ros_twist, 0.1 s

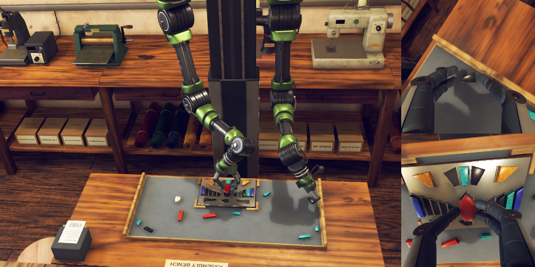R 439 -9 925, 0 0 -100, 1 100 0, 26, tips 0 -23 145, 12 20 146, -12 20 146. L 466 348 922, -27 32 -91, 89 44 -11, 37, tips 0 27 145, 12 -27 147, -12 -27 147. Base. Camera 1913 122 2356, -78 -12 -61, -10 99 -7

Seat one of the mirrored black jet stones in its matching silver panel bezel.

right_twist: {linear: {x: 0.008, y: -0.004, z: -0.037}, angular: {x: 0.00, y: 0.00, z: 0.00}}
right_gripper: {position: 0.011}
right_thumb: {thumb_x: 0.000, thumb_y: 0.000, thumb_z: 0.000}
right_index: {index_x: 0.000, index_y: 0.000, index_z: 0.000}
right_middle: {middle_x: 0.000, middle_y: 0.000, middle_z: 0.000}
left_twist: {linear: {x: -0.002, y: -0.003, z: -0.069}, angular: {x: 0.00, y: 0.00, z: 0.00}}
left_gripper: {position: 0.037}
left_thumb: {thumb_x: 0.000, thumb_y: 0.000, thumb_z: 0.000}
left_index: {index_x: 0.000, index_y: 0.000, index_z: 0.000}
left_middle: {middle_x: 0.000, middle_y: 0.000, middle_z: 0.000}
cmd_vel: {linear: {x: 0.000, y: 0.000}, angular: {z: 0.00}}
